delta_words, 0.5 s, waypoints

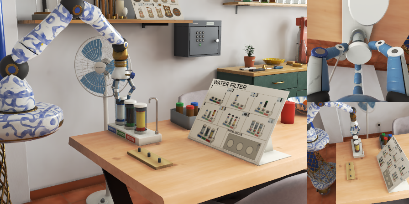R -156 349 1807, 0 100 0, -98 0 -20, 52, tips 0 -32 145, 31 16 146, -30 18 146. Base. Camera 519, 0 20 98, 100 0 0

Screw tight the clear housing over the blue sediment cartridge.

R up 1 near 1 cw 67 close 14t500519493i470487487m528483487 B500500500
